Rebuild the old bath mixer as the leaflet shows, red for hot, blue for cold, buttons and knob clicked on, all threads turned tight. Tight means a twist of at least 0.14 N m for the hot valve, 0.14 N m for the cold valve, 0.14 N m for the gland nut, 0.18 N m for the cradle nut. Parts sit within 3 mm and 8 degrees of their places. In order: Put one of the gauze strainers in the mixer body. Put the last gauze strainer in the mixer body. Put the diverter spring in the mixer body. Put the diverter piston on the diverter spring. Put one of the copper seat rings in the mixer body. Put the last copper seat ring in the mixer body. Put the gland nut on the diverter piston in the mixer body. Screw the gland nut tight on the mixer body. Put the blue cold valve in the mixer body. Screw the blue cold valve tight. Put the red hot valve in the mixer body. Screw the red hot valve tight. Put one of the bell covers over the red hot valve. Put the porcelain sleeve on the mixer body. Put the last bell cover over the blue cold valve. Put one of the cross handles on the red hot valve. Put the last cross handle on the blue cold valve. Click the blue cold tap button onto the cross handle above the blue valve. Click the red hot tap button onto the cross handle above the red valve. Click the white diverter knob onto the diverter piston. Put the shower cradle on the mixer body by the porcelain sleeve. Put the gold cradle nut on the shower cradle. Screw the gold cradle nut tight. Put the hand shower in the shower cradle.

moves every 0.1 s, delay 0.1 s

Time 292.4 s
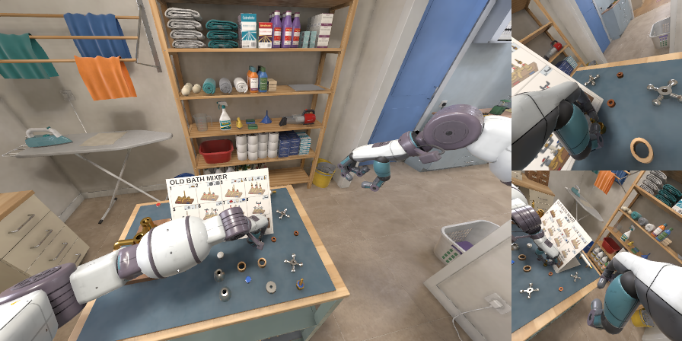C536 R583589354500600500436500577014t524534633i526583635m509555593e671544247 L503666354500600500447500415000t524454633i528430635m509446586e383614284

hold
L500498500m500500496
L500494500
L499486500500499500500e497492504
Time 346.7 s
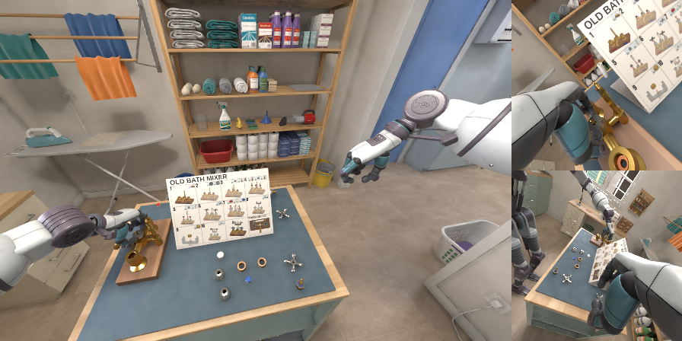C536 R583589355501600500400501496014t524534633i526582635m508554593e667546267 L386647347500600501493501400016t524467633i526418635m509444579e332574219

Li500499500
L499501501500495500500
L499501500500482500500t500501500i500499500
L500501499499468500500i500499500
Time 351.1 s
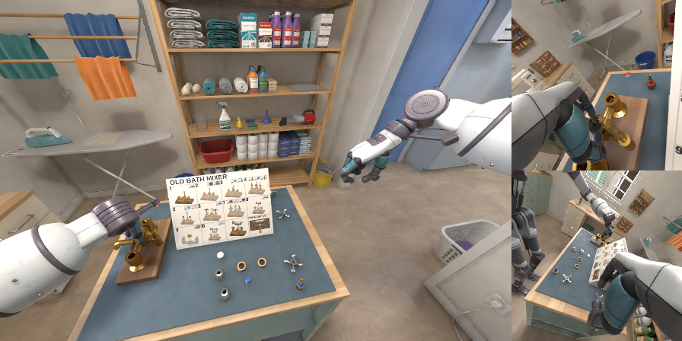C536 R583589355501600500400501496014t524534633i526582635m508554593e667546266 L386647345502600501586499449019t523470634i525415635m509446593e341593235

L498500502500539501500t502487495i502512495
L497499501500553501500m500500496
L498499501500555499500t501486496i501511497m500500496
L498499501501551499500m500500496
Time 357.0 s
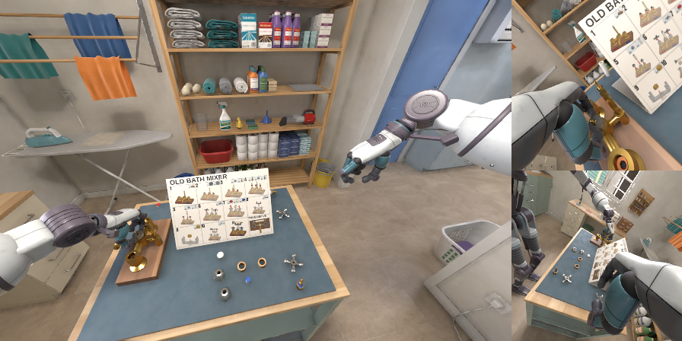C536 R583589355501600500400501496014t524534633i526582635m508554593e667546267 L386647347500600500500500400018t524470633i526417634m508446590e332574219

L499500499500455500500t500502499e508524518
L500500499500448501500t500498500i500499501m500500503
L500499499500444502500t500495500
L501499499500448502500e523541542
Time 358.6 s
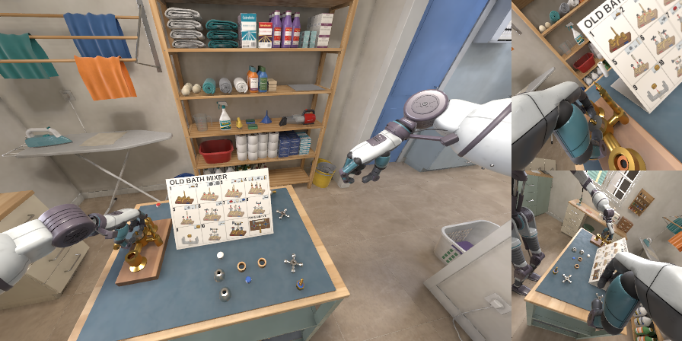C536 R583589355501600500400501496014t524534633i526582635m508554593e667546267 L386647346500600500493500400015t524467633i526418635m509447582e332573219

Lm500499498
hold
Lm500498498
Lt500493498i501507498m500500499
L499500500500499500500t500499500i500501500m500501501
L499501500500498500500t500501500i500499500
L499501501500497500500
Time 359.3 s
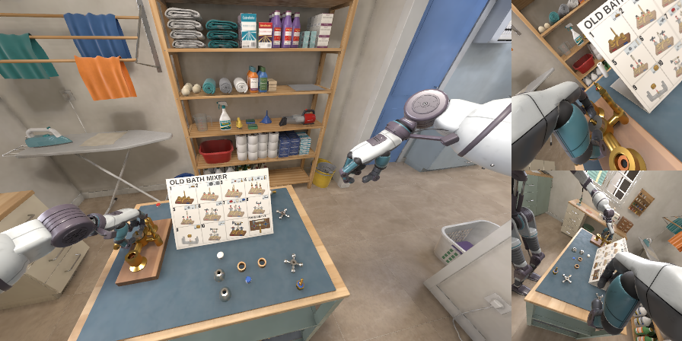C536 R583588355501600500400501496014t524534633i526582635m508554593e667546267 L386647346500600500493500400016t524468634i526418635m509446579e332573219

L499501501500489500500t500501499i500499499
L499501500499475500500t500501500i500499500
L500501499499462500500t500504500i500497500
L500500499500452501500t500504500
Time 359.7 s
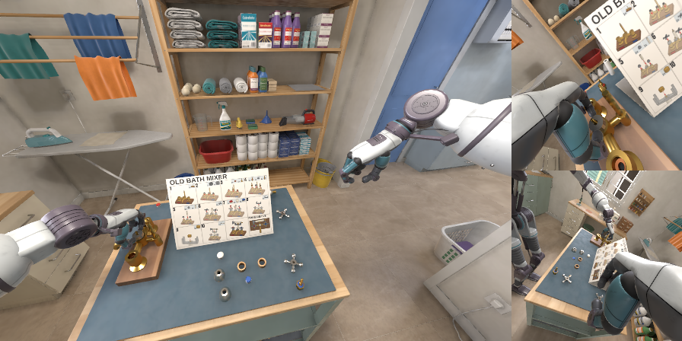C536 R583589355501600500400501496014t524534633i526582635m508554593e667546267 L385647346501600500510500401018t524469633i526416635m509446580e333575220

L500499499500447502500t500499499i500503500m499499513e515536532
L501499499500445502500t500499500
L501499499499454502500t500499500i500505500
L501500500499472502500t501498499i500501499m500499503
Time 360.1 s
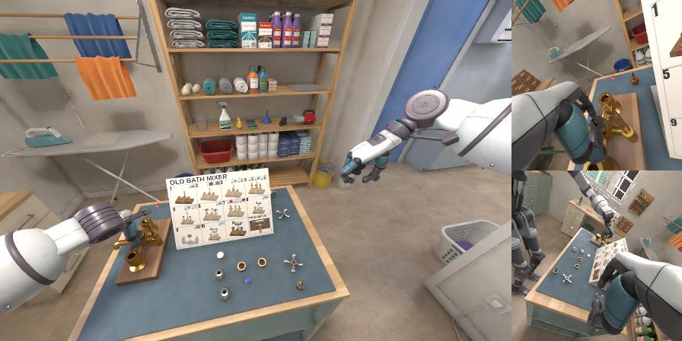C536 R583588355501600500400501496014t524534633i526582635m508554593e667546267 L385647346502600501572499431020t524472634i526417635m508446590e338588230

L500500501499498502500t501492498i500505498m500500497
L499500502499527502500t501487496i501509496
L498500502499547501500t502486495i502511495m500501496e479462466
L499500502500555500500t501485495i502512495m501500496
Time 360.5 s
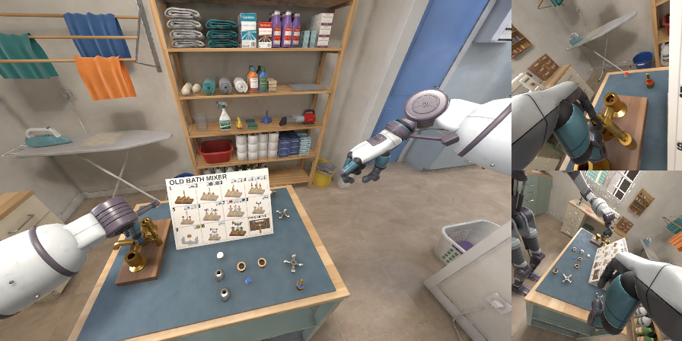C536 R583589355501600500400501496014t524534633i526582635m508554593e666546266 L385647345500600500578500437017t524470633i526419634m508445591e340591232

L500499502501554498500t500492498i501507498m500500499
L500500502501549498500t499500500i500501500m500500502
L500500502501540498500t499502500i500501500
L500500501501524498500t499503500i500500499
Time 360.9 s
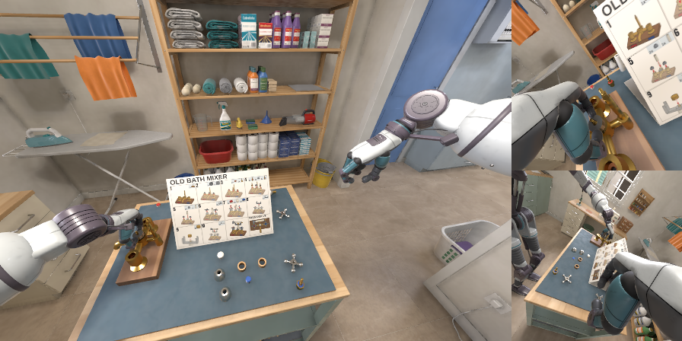C536 R583589355501600500400501496014t524534633i526582635m508554593e667546267 L386648347499600499516499401016t524468634i526418635m508446589e333577221

L500500500501505498500
L500500499500484499500t500502500i500499500
L499500499500468500500t500503500i500498500
L499499499500456500500t500502500e508522518
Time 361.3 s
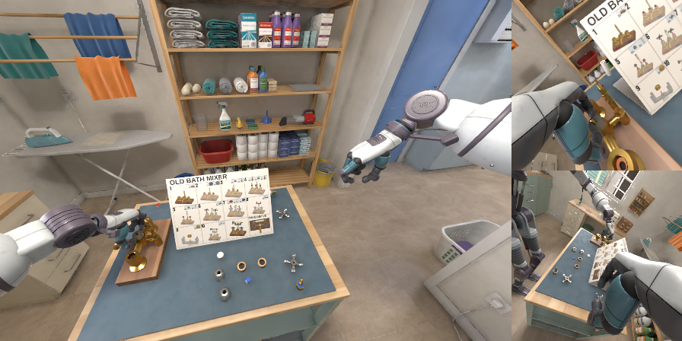C536 R583589355501600500400501496014t524534633i526582635m508554593e667546266 L385648346500600500504500400019t524471634i526417634m508446590e333575219

L499499498500449501500t501497500i500499501m500500503
L500499499500445501500t501494500i500499501
L501500499499446502500
L501500499499463502500t501499499i500501500
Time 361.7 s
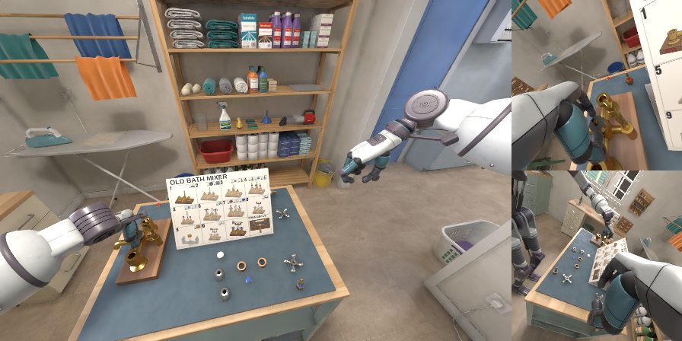C536 R583589355501600500400501496014t524534633i526582635m508554593e667546267 L385647346502600500565499424020t524471634i526415635m508446593e337586228

L501500501499485503500t501494498i500506498m500500497
L499500502499516502500t501489496i501510496m500501496e492486492
L499500503499540501500t502485495i502512495
L498499502500554500500t502487496m500500496
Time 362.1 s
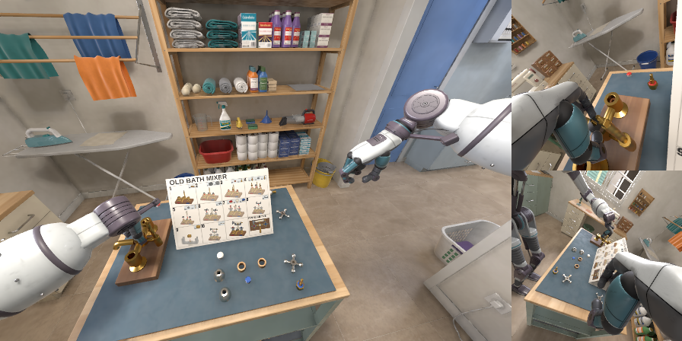C536 R583589355501600500400501496014t524534633i526582635m508554593e666546266 L385648345501600500581499442017t523470633i526419634m508446591e340592234

L499499502500556499500t501489497i501508497m500500497
L499499502501551499500t500497499i501503499m500500501
L500499502501544498500t499502500i500501500
L500499502501530498500t499503500i500500499
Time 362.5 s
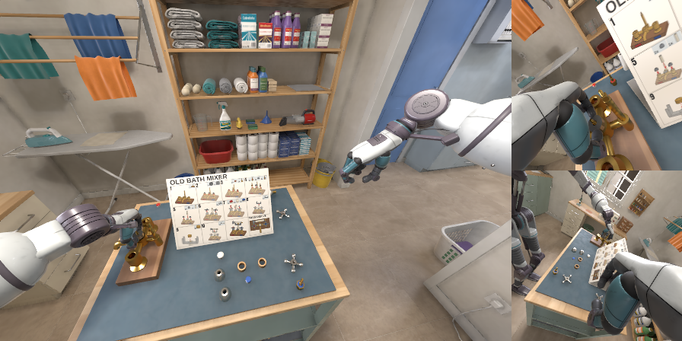C536 R583588355501600500400501496014t524534633i526582635m508554593e667546267 L386647346499600499522499402015t525468633i526418634m508447588e334578222

L499499501501514498500
L499500500501492499500t499502500i500500499
L499500499500474499500t499502500i500499500e503507506
L500500498500460500500i500499500
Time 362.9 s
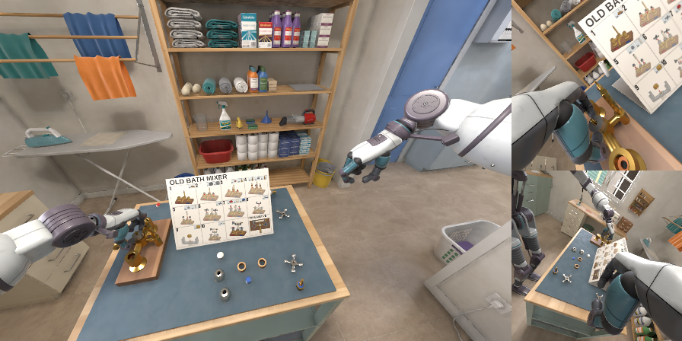C536 R583588355501600500400501496014t524534633i526582635m508554593e667546266 L385647346500600500500500400019t524471633i526417634m508447590e333574219

L499499499500451501500t501500500i500498502m500499503
L500501498500446501500t501495500
L500500499500444501500e522543543
L501499499499455502500t500498500
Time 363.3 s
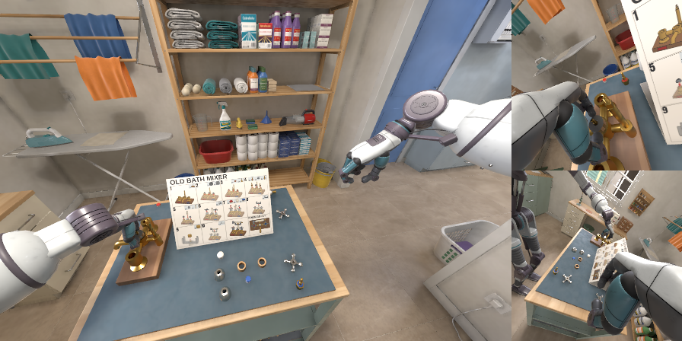C536 R583589355501600500400501496014t524534633i526582635m508554593e667546267 L385648346502600500559499419020t524472633i526415635m508446592e336585227

L501499500499475503500t501497499i500504499m500500499
L500499502499504502500t502492497i501509497m500500496
L499500503499532501500t502487495i502513495
L498500502499550501500t502486495m500500496
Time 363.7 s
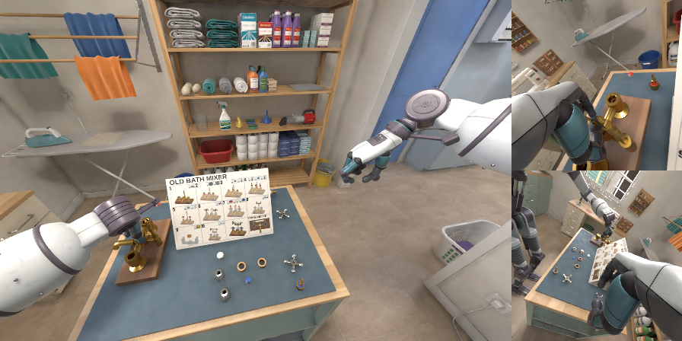C536 R583589354501600500400501496014t524534633i526582635m508554593e666546266 L385647345501600501584499446018t523470634i526418635m508446591e341593234

L499499502500556500500t502485495i502511496m500500496e480456463
L500499502501553499500m500500496
L500500502501548498500t500486495m500500496
L500500502501536498500t500487495i502513495m500500496
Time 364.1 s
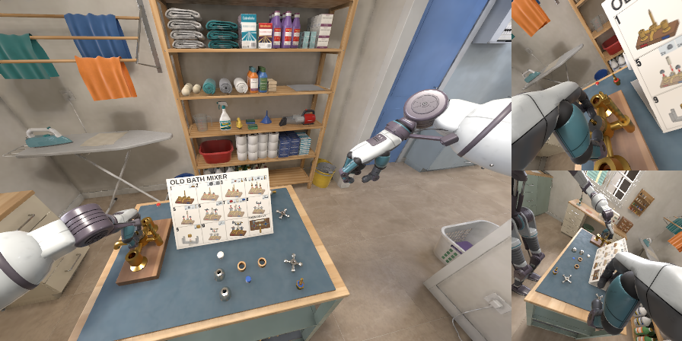C536 R583588355501600500400501496014t524534633i526582635m508554593e667546267 L386648347499600499528500404015t525468633i526419635m508446586e334579223

L500500501500521498500m500500496
L500500501500509498500
L500500500500503499500m500499497
Lt500489496i502512495
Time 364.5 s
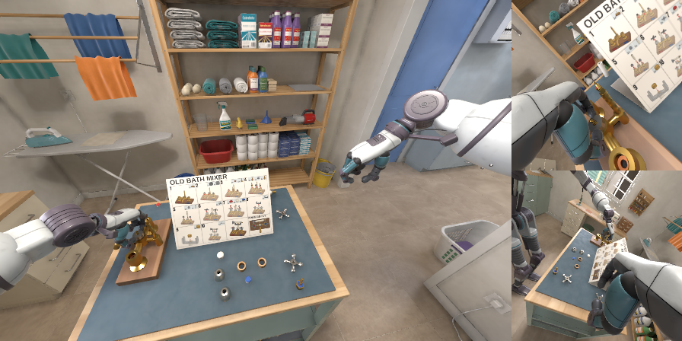C536 R583589355501600500400501496014t524534633i526582635m508554593e667546267 L386648347500600500493500400015t525468633i526419635m508446581e332573219

Lt500490496i502511495m500499498
Lt499494498i501507497
Lt499496498i501505498
L499500501500499500500t500499500i500502500
L499500501500498500500t500501500i500501500m500500501
L499500501500498500500i500499500
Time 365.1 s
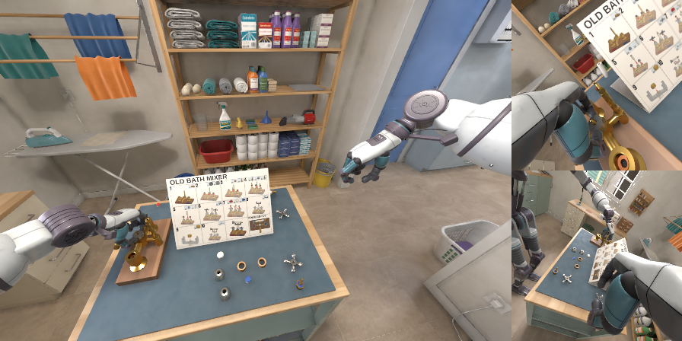C536 R583589355501600500400501496014t524534633i526582635m508554593e667546267 L386647347500600500493500400016t524468634i526418635m508444579e332573219

L499501501499495500500t500501499
L499501500499482500500t500501499
L499500500500468500500t500503500i500497500
L500500499500457501500t500504500i499496500
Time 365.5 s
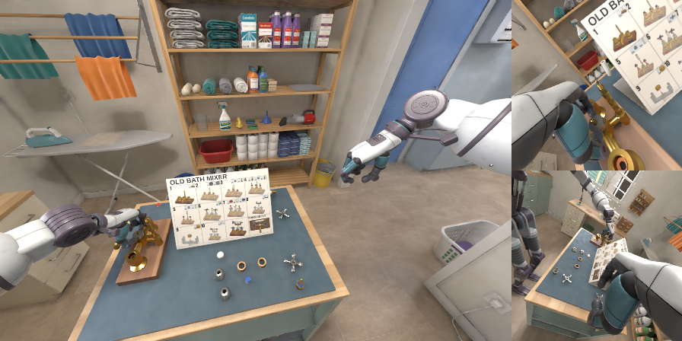C536 R583589355501600500400501496014t524534633i526582635m508554593e667546267 L385648347501600500504500400019t525470634i526416635m508444580e333575220

L500499499500450501500t499500500i500501500m500501513e512532528
L501500499500446501500t500499499i501505500
L500500499499447502500t500499500i501505500
L500498500499462502500t501498499i500501499
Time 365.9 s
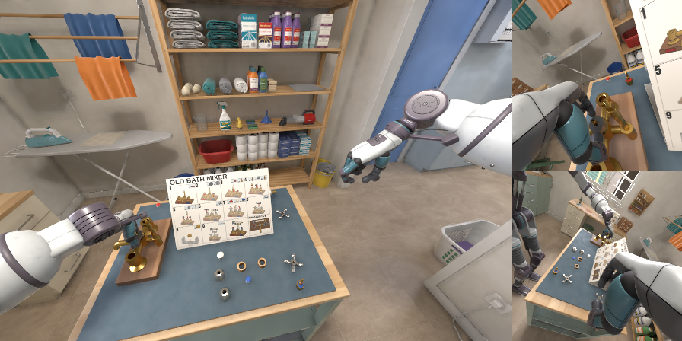C536 R583589354501600499400501496014t524534633i526582635m508554593e667546267 L385647346502600500565499424020t524472634i526416635m508446589e337586228

Lt501492498i500504498m500500498
L499499502499513502500t501487496i501509496m500500496e495488494
L499500503499539502500t502485495i502511496
L498499503500553501500m500500496
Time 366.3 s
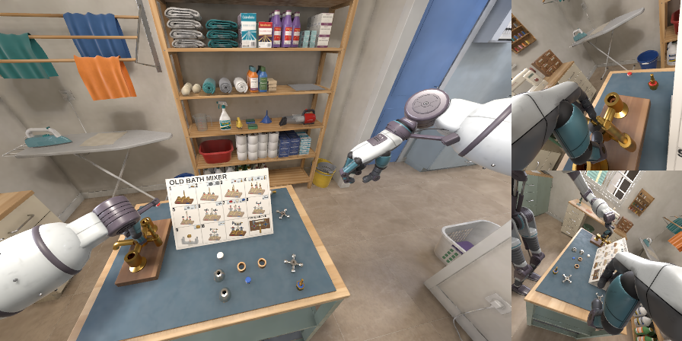C536 R583589354501600499400501496014t524534633i526582635m508554593e666546266 L385647345501600500582499443017t523470633i526420634m508445590e340592234

L499500502500556499500t501489496i501507497
L500500502500552498500t500496499i501503499m500501500
L500500502500546498500t499502500i500501500m500500502
L500499502501531498500i500501500
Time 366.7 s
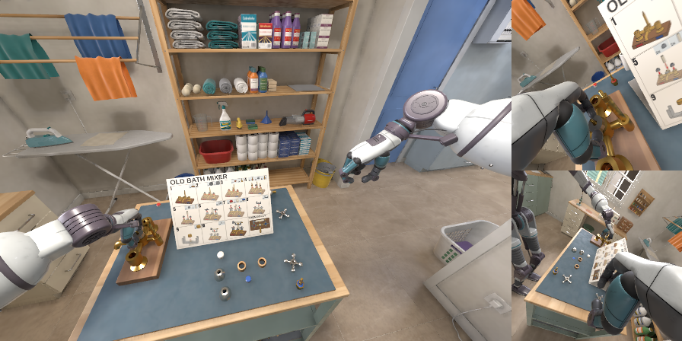C536 R583589355501600500400501496014t524534633i526582635m508554593e667546267 L386648347499600499523499403016t525468634i526419634m508446587e334578223

L500499502501515498500t499503500i500501500
L499500500501494498500t499502500i500500499
L498500499500475499500t499503500i500498499e501506504
L499500498500461500500i500497499
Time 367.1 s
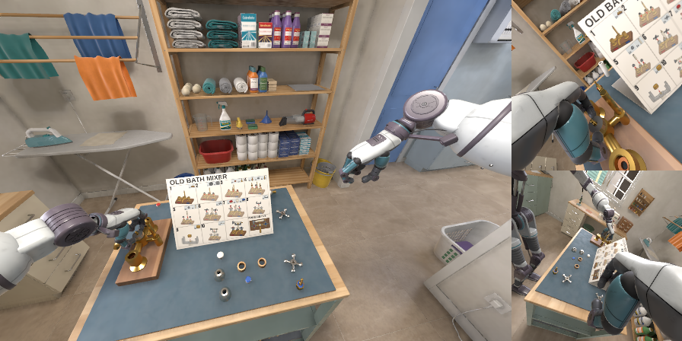C536 R583589355501600500400501496014t524534633i526582635m508554593e667546267 L385647347500600500499500400019t524472634i526418635m508445589e333575219

L500499499500452501500
L500499499500447501500t501495499i500498501m500500504
L500500499500444502500t501494499e522542542
L500500499499453502500i499499501
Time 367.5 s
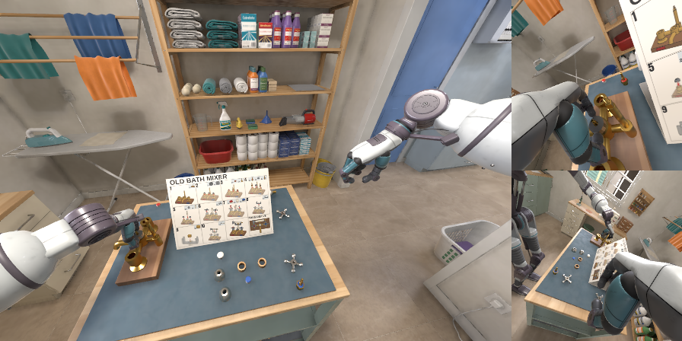C536 R583588355501600500400501496014t524534633i526582635m508554593e667546267 L385647346502600500558499418022t523473634i526415634m508445590e336584226

L501499500499472502500t501497499i500502500
L500500502499501502500t502493498i501507498m500500497
L499500503499530502500t502488496i502511496m500501496
L498500502499549501500t502487496i502510496
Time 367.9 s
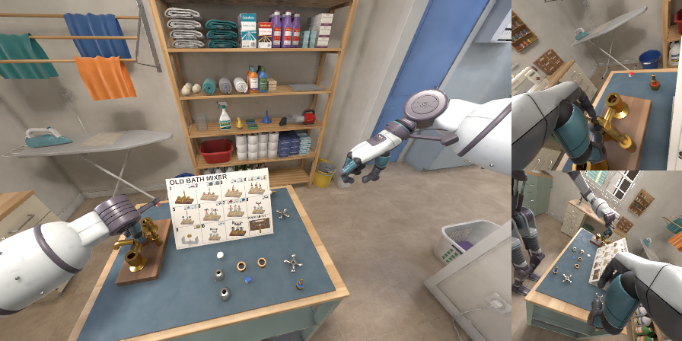C536 R583589355501600500400501496014t524534633i526582635m508554593e666546266 L385647346501600501584499446019t523471633i526417634m508445592e341593235

L498499502500556500500t502484496i502510497m500500496e479456462
L499499502501554499500t500492498i500505498m500500499
L499500502501548498500t499501500i500501500m500499502
L499500502501537498500t499503500i500500499m500500503
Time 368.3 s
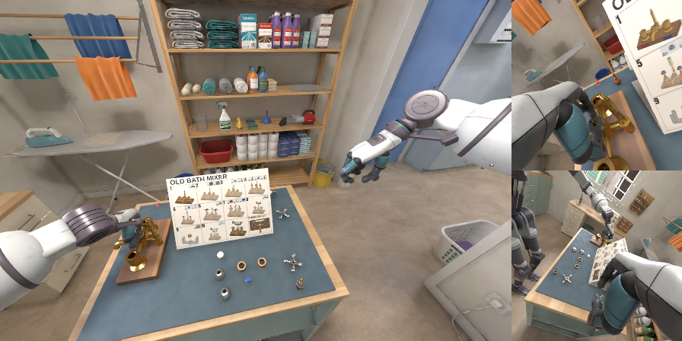C536 R583589355501600500400501496014t524534633i526582635m508554593e667546267 L386648347499600499529500404016t525469634i526419634m508446587e334579224

L499500502501522498500
L499500500500503498500t499502499i500499499
L499500499500482499500
L499499499500466500500t500502499i500499500
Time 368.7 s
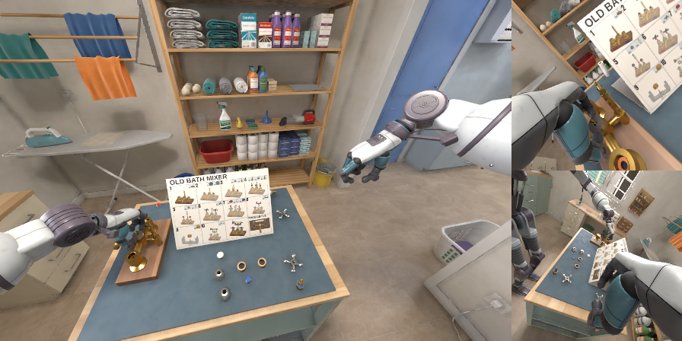C536 R583589355501600500400501496014t524534633i526582635m508554593e667546267 L385648347500600500497500400019t524472633i526418633m508446590e332574219

L500500499500455500500t500501500
L499499499500449501500t500498501i499498502m500500503e513532528
L500500498500445502500t500494501
L500499499500448502500t500495500
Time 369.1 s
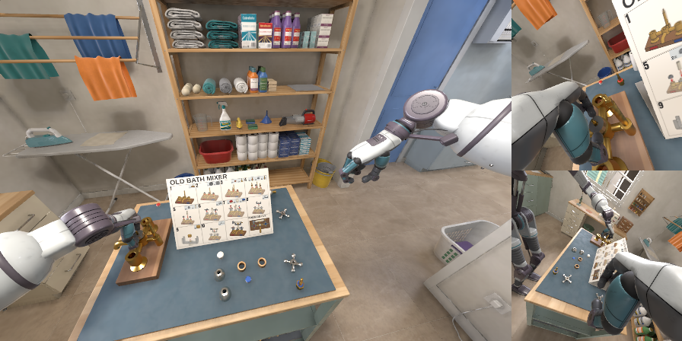C536 R583589355501600500400501496014t524534633i526582635m508554593e667546267 L385647347502600500543499410021t524473633i526417633m508446590e335583226

L501500500499465502500t501498499i500502500
L500500501499488502500t502495498i501506498m500500497
L499501503499518502500t503490496i502511496m500501496e491485491
L498501503499542501500t503487495i502511495
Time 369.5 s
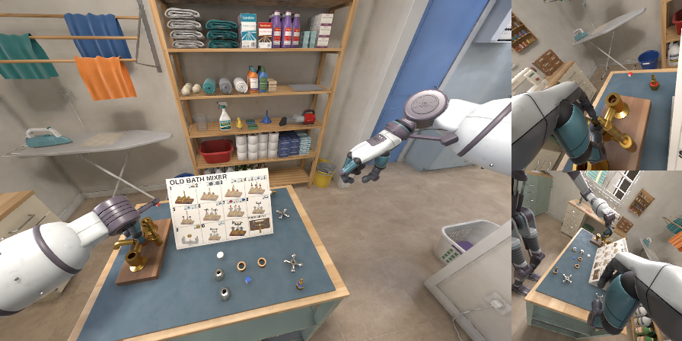C536 R583589355501600500400501496014t524534633i526582635m508554593e666546267 L385647346502600501586499448019t523471634i526418635m508446592e341594235

L498500503499554500500m500500496
L499499503500556499500t501485496i502511497m500500496
L500500503501551499500i502512496m500500496
L500500502501544498500m500500496
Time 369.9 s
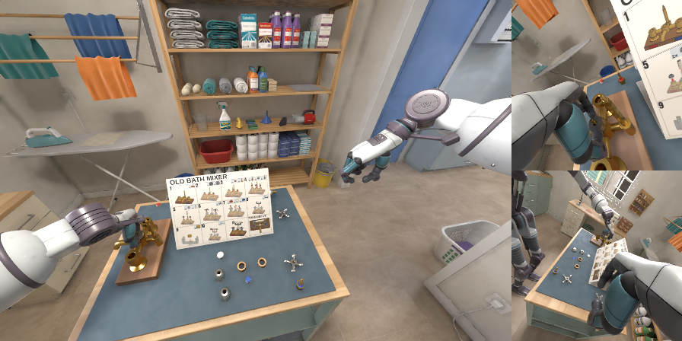C536 R583588355501600500400501496014t524534633i526582635m508554593e667546267 L386647346499600499536499407015t525468633i526419634m508446587e335580224

L500500502501529498500t500487495m500500496
L499500501501514498500
L500501501500505499500m500500497
hold
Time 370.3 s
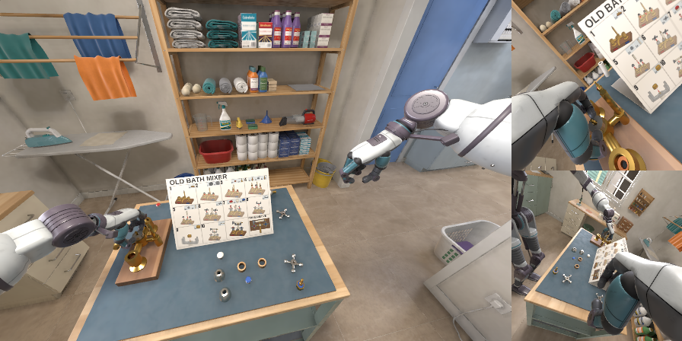C536 R583589355501600500400501496014t524534633i526582635m508554593e667546266 L386647346500600500494500400015t524468634i526419635m508446582e332573219

Lt500488495m500499498
hold
Lm500498498
L500500501
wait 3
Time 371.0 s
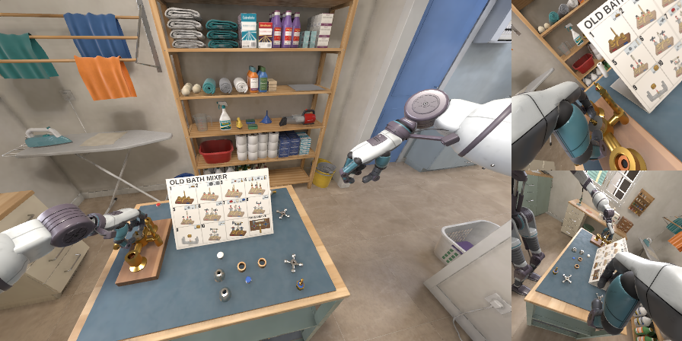C536 R583588355501600500400501496014t524534633i526582635m508554593e667546266 L386647347500600500493500400016t524468634i526419635m508444578e332573219

L500501500500499500500t500493497i502508497
L499501500500498500500t500499500i500502500
L499501500500498500500t500501500i499500500
L499501500500495500500i499499500
L499501500499482500500t500501499
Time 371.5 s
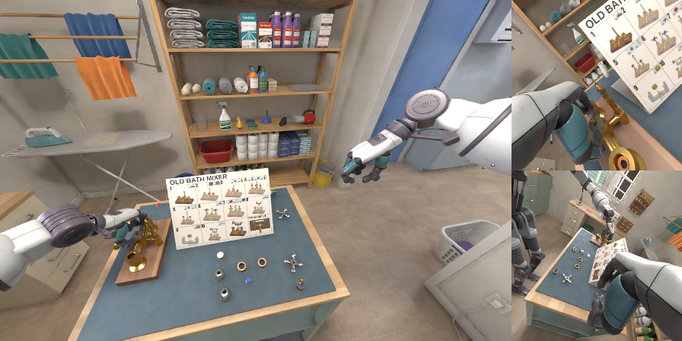C536 R583588355501600500400501496014t524534633i526582635m508554593e667546266 L385647346501600500495500400017t524468634i526418635m508444578e332573219

L499501500499468500500t500501500i500499500
L499500500500457501500t500504500i500497499
L499500500500450502500t500498499i500501499m500502514
L500499500500446502500t501492498i501507498m500502512e519540537
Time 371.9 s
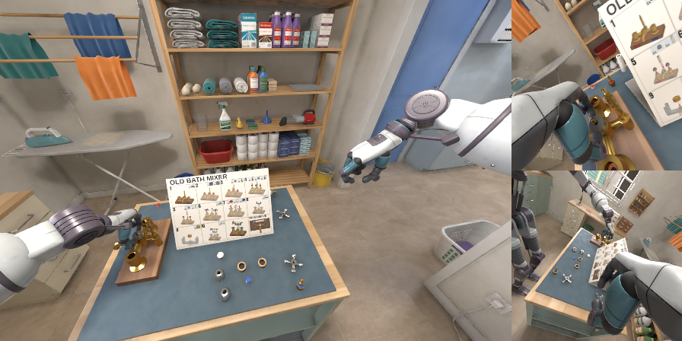C536 R583588355501600500400501496014t524534633i526582635m508554593e667546266 L385647346502600500525499403019t524470634i526417635m508444578e334579221

L500499500499447502500t501485495i502513496m500501506
L500498501499462502500t502484495i502513496m500500496
L500500503499483502500i501508497m500500496
L499500504499513502500t505483494i502509497m500500496
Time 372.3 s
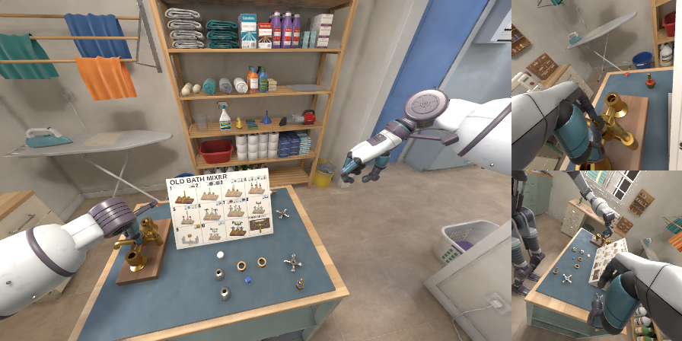C536 R583589355501600500400501496014t524534633i526582635m508554593e666546267 L385647345502600501584499446015t521470634i526422633m509446587e341593234

L499500505499539501500m500500496
L499501505499553500500i502510496e478459465
L501501505500556499500t504488495i501508496e480457467
L502501504500552499500t501496499i500504499m500500501
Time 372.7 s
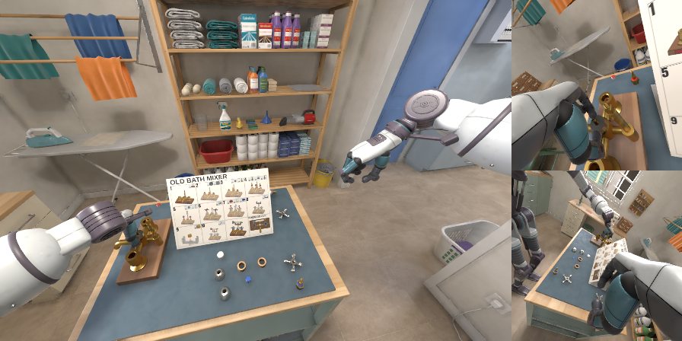C536 R583588355501600500400501496014t524534633i526582635m508554593e667546267 L385647346500600499557500418014t521468634i527420634m509446582e337585227

L503500503501546498500t499501500i500501500m500500502
L503500502501532498500t499502500i500501500
L502500501501516498500t500502500i501500500
L502501500500494499500t500502500
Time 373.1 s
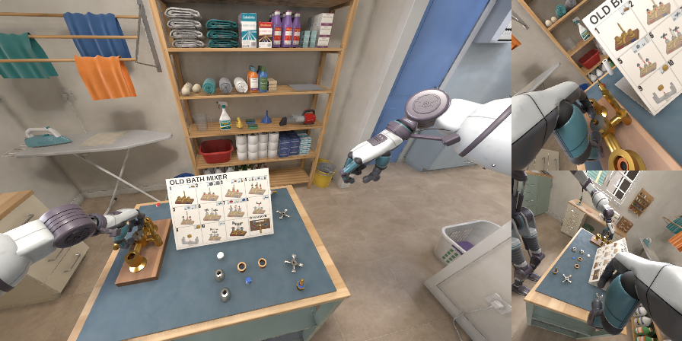C536 R583588354501600500400501496014t524534633i526582635m508554593e667546266 L385647346499600500502500400015t520468634i526419634m509446583e333574219

L500500499500474500500t500503500i500498500
L500500499500460500500t500505500i499497500
L499499499500451501500t501505500i499496499
L498499499500446501500t504494499i499499500m500499509e516536533
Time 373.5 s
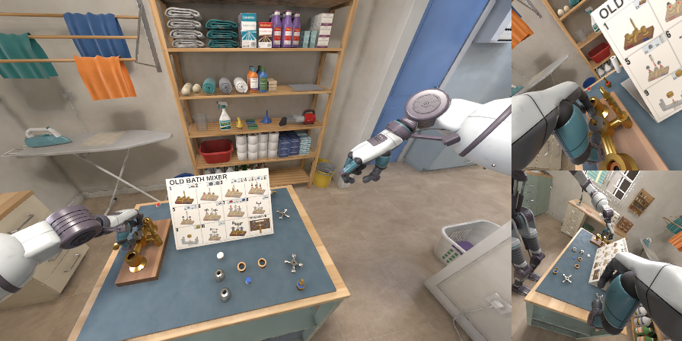C536 R583588354501600500400501496014t524534633i526582635m508554593e667546266 L385647346501600499524499403020t520472634i526417635m509446583e334577221

L498500499500444502500t504494499i500499501
L499499499500454503500i500499501
L500499500499472503500t502497498i500502499m500500502
L499499502499500502500t503492497i501507497m500500497
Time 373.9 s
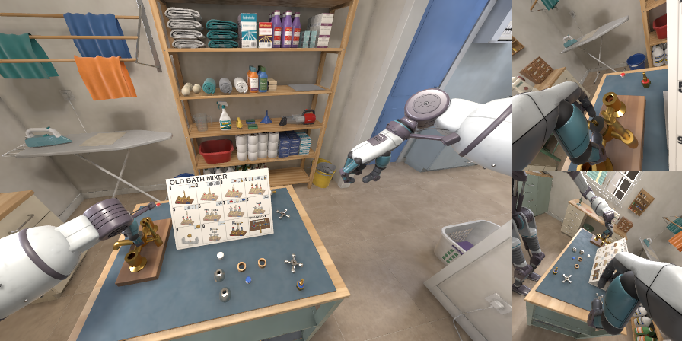C536 R583588354501600500400501496014t524534633i526582635m508554593e667546266 L385647345502600501582499442021t522472634i526415635m509445592e340592233

L499500504499529501500t503487495i502512495m500500496e487476481
L498499503500548501500t503486495i502510496m500500496e479460466
L498498502500555500500t502485496i502510498m500500496
L499499502501553499500t500493498i500505499m500500499
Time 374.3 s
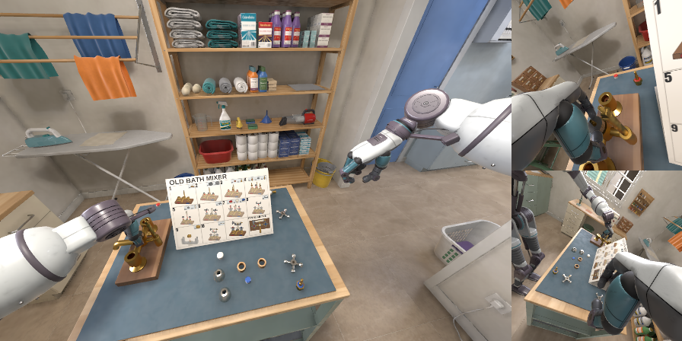C536 R583588355501600500400501496014t524534633i526582635m508554593e666546266 L385648346500600499563500422017t524470633i526420633m509445589e337586229

L499499502501548498500t499501500i500501500m500500502
L499499501501538498500t499503500i500500499
L499499501501523498500
L499499500500503498500t499502500i500500499
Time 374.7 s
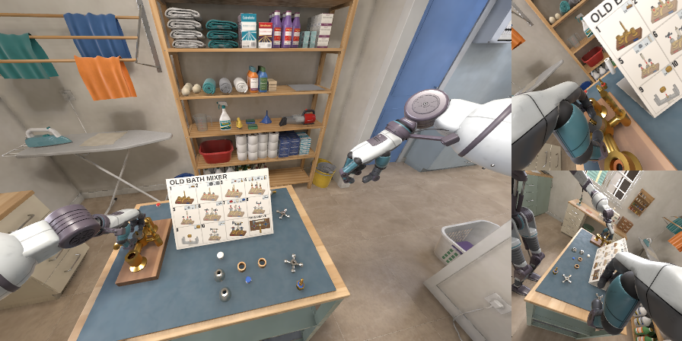C536 R583588355501600500400501496014t524534633i526582635m508554593e667546266 L386647346499600500502500400018t525470633i526418634m509446589e333575219

L499500499500481499500t499502499
L499500499500465500500i500499499
L499500499500455500500t500500499e508524518
L498499499500449501500t500498501i499498502m500500504
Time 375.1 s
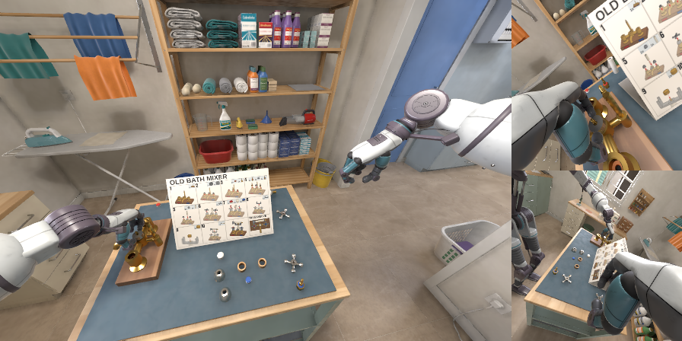C536 R583588355501600500400501496014t524534633i526582635m508554593e667546266 L385647346501600499519499402021t524473633i526417633m509445589e333577220

L498499499500445502500t501494501i499497503
L499499499500447502500t500497501m500500503e523540542
L500500500499464502500t501497499i500502500m500500499
L499500502499488503500t502493497i501508497m500501496
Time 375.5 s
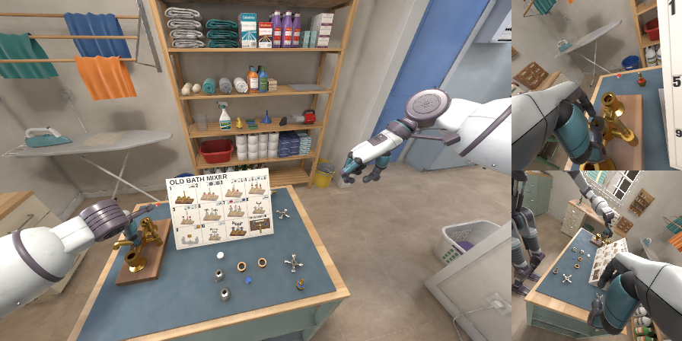C536 R583588354501600500400501496014t524534633i526582635m508554593e667546266 L385647345503600501579498439021t523471634i525414635m509446593e339590232

L499501503499519502500t503488495i502512495
L498500504499542501500t503487495i502510495m500500496
L498499503500554500500t503485496i502510497m500500496
L499499503501555499500m500500496
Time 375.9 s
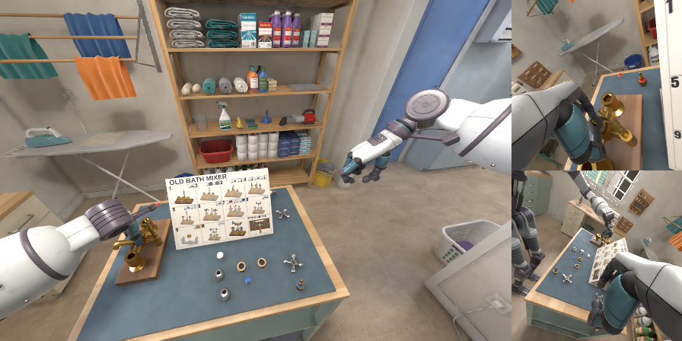C536 R583588354501600500400501496014t524534633i526582635m508554593e666546266 L385647345500600499569499427016t523470633i526420633m509446589e338588230

L500500502501551499500m500500496
L500500502501543499500i502512495m500500496
L500500502501529498500m500500496
L500500501500514498500e497489497
